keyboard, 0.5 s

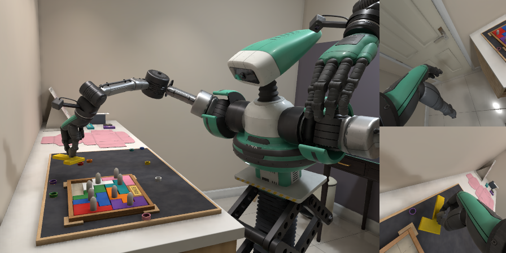R -379 244 901, 0 100 1, -80 0 60, 2, tips 15 35 124, 16 60 126, 7 44 67, -9 40 59, -21 40 54. L 246 40 490, 0 100 0, 77 0 63, 96, tips 15 12 123, 21 -106 124, 4 -106 125, -13 -107 122, -28 -104 102. Base. Camera 348, 1 16 99, 100 -4 0

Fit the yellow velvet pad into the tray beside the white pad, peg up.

R> d22 r1 s25 q41 x2 middle 0 1 -3 ring 0 1 -1 little 0 1 -1
